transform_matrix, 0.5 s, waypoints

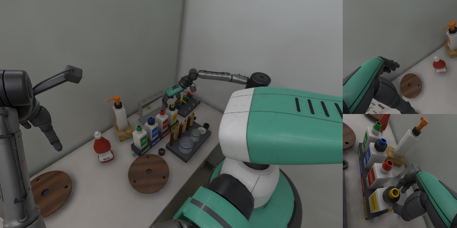R 551 -223 184, -1 0 -100, 65 76 0, 35, tips 13 27 123, 24 79 125, 5 75 125, -10 41 63, -21 40 58. L 483 352 471, 0 -1 -100, -100 0 0, 96, tips 15 12 123, 21 -106 124, 4 -106 125, -13 -107 122, -28 -104 102. Base. Camera 97 348 800, 45 -57 -69, -74 -67 7
right matrix: -0.762 0.648 -0.007 0.551 0.648 0.762 0.002 -0.223 0.007 -0.003 -1.000 0.184; gripper: 0.035; thumb: 0.013 0.027 0.123; index: 0.024 0.079 0.125; middle: 0.005 0.075 0.125; ring: -0.010 0.041 0.063; little: -0.021 0.040 0.058
left matrix: -0.001 -1.000 -0.003 0.483 -1.000 0.001 -0.009 0.352 0.009 0.003 -1.000 0.471; gripper: 0.096; thumb: 0.015 0.012 0.123; index: 0.021 -0.106 0.124; middle: 0.004 -0.106 0.125; ring: -0.013 -0.107 0.122; little: -0.028 -0.104 0.102
base: 0.000 0.000 0.000

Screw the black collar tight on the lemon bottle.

right matrix: -0.764 0.646 -0.005 0.548 0.646 0.764 0.002 -0.223 0.005 -0.002 -1.000 0.182; gripper: 0.053; thumb: 0.015 0.012 0.124; index: 0.024 0.082 0.125; middle: 0.006 0.081 0.125; ring: -0.010 0.040 0.066; little: -0.021 0.039 0.060
left matrix: 0.001 -1.000 -0.002 0.481 -1.000 -0.001 0.000 0.352 0.000 0.002 -1.000 0.471
